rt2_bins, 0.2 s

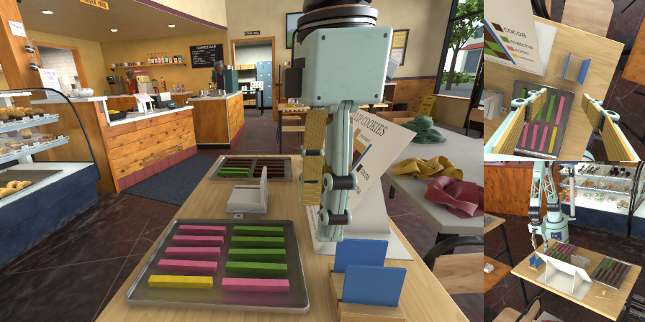R 727 -110 169, -2 1 -100, -43 -90 0, 88. Base. Camera 489 -356 367, 38 86 -33, 90 -42 -5

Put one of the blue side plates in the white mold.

0 156 118 116 128 128 111 185 128 128 128
